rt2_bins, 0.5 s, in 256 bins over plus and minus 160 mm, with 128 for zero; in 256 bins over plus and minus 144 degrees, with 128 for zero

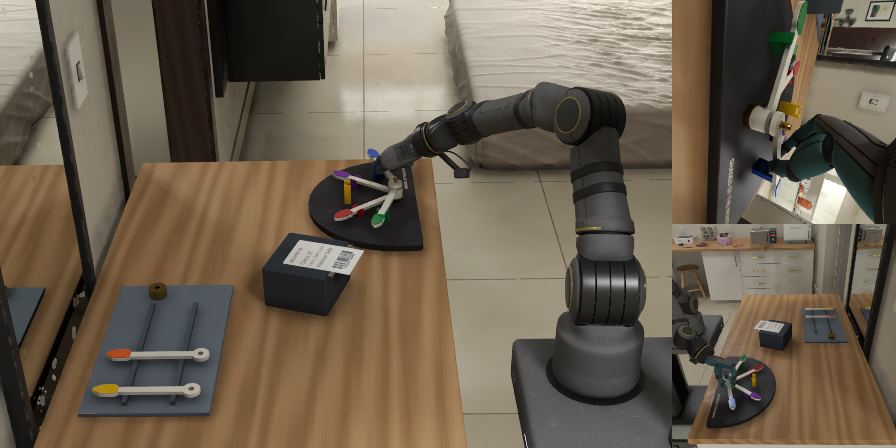R 372 -507 893, 25 -71 -66, 93 36 -3, 1, tips 14 30 105, 13 50 105, 5 38 53. Base. Camera 402 1337 1852, 3 -86 -50, -100 -2 -3

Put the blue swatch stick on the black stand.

0 128 128 127 128 128 128 255 127 124 129 127 132 129 128 128 128 128 128 128
